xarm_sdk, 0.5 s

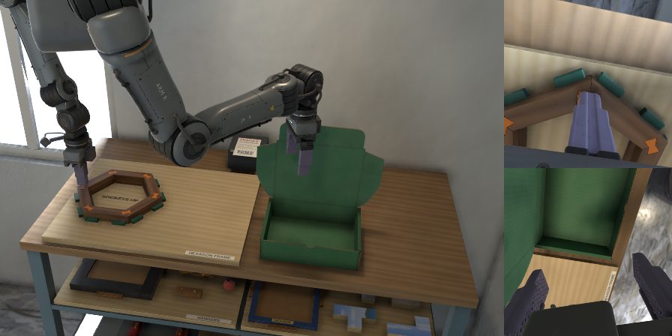R 463 13 271, 0 0 -100, 0 -100 0, 94. L -89 323 68, 0 0 -100, 36 93 0, 0. Base. Camera 64 -1164 1007, 20 83 -53, 98 -21 3
right.set_servo_cartesian([462.7, 12.7, 271.0, 180.0, 0.0, 0.0])
right.set_gripper_position(850)
left.set_servo_cartesian([-89.1, 323.5, 67.9, 179.9, -0.1, 158.6])
left.set_gripper_position(0)
base.move(0.0, 0.0, 0.0)

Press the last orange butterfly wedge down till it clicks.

left.set_servo_cartesian([-89.6, 323.3, 46.8, 180.0, 0.0, 158.6])
